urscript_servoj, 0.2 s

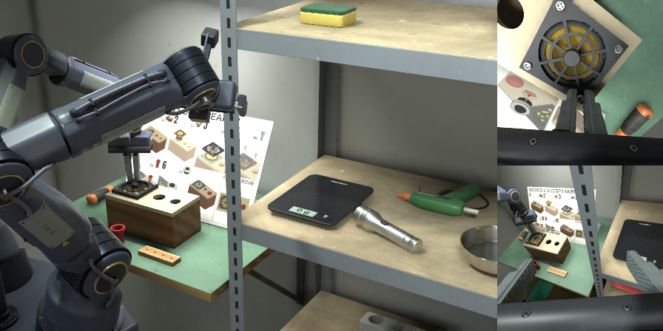R joints 5 -37 -10 105 23 70 128, 298 -283 480, 72 48 -50, 51 -86 -9, 110. L joints -10 41 -14 80 -13 60 41, 549 225 123, 0 0 -100, -58 82 0, 8. Torso joints 479. Base. Camera -610 -1095 876, 72 57 -39, 62 -79 -2
servoj([0.0889, -0.6460, -0.1778, 1.8266, 0.4065, 1.2253, 2.2322]) # right
rq_move(0) # right
servoj([-0.1731, 0.7167, -0.2408, 1.3974, -0.2219, 1.0469, 0.7193]) # left
rq_move(237) # left
set_torso([0.479])
set_base([0.000, 0.000, 0.0000])

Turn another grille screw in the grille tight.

servoj([-0.1037, 0.7091, -0.1306, 1.3946, -0.3031, 1.0628, 0.2926]) # left
rq_move(255) # left
